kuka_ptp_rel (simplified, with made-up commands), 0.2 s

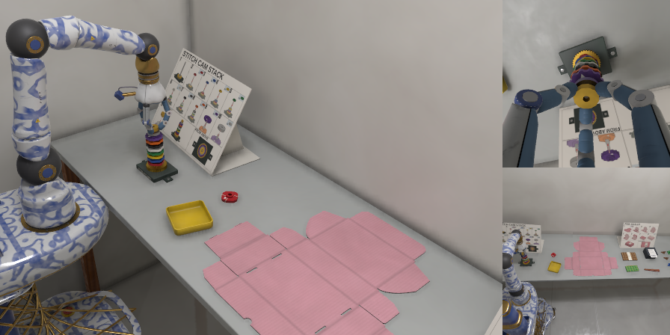R joints -4 1 -1 111 0 68 -40, 412 15 942, 0 0 -100, 74 67 -1, 26, tips 0 -21 147, 19 10 147, -18 10 146. Torso joints 384. Base. Camera -244 -1294 1719, 52 66 -54, 79 -61 2

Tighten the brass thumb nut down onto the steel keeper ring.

PTP_REL {A1 0.01, A2 -0.01, A3 -0.15, A4 0.01, A5 0.04, A6 0.10, A7 24.15}
GRIP(11.5)
